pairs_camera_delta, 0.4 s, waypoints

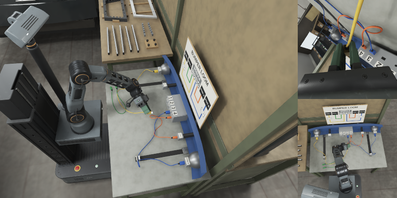R -10 76 1169, 51 86 3, 23 -17 96, 13. Base. Camera 1092, 3 -58 -81

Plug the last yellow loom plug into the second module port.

position x=+47 y=-31 z=+29 rotation rx=-30.1 ry=-11.8 rz=-3.3 grip=-13 | base forward=+0 left=+0 turn_left=+0.0
